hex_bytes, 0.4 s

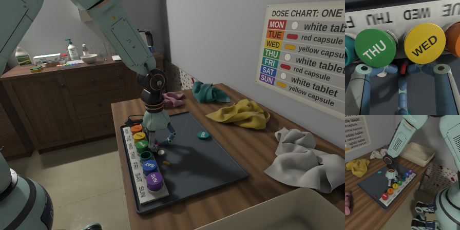R -75 432 563, 0 100 0, 29 0 96, 25, tips 0 -20 133, 18 10 133, -18 10 132. Camera 1220, -3 48 88, 100 6 0

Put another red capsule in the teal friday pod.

7FD7FA811800800800E2E80083F7FF7CA7D77FE8367E37FE
